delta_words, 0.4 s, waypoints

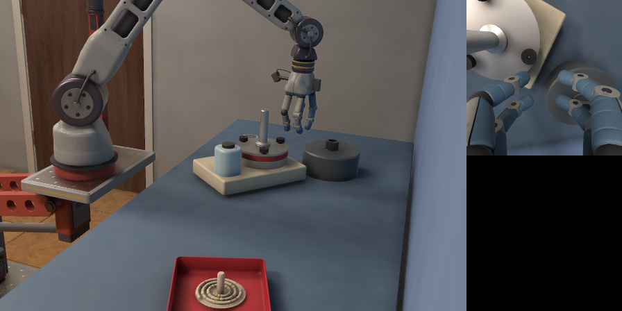R 193 408 1390, 0 100 0, 54 0 84, 35, tips 19 -25 147, 18 26 147, -18 23 147, -18 -23 147. Camera 551, 1 34 94, 100 -4 0

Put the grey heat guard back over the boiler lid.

R right 99 down 11 away 27 tipaway 0 close 1t500500500m500502500r500498500
